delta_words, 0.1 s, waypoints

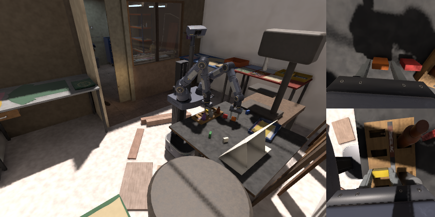R 473 913 1498, 20 97 14, 58 0 -82, 43. L 713 922 1374, 0 100 0, -79 0 61, 56. Base. Camera 1759, 0 51 86, 100 0 0

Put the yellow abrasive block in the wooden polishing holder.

R right 0 open 11 L right 0 tipaway 0 close 18 B500500500
